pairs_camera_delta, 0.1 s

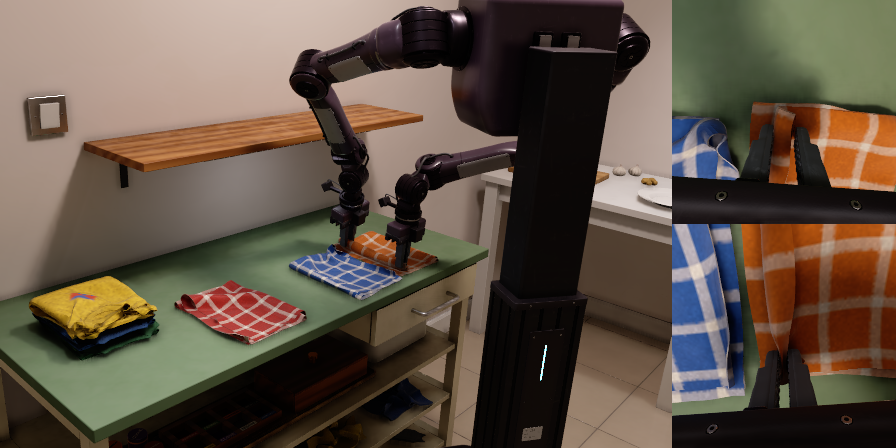R 174 102 1805, -9 91 40, 68 -24 69, 7. L 32 46 1934, -7 82 57, 69 -37 62, 19. Base. Camera 1492, 4 -94 -33

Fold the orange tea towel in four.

R: position x=+0 y=+1 z=+1 rotation rx=-0.5 ry=-0.3 rz=+0.8 grip=+5 | L: position x=+0 y=+0 z=+1 grip=+5 | base forward=+0 left=+0 turn_left=+0.0
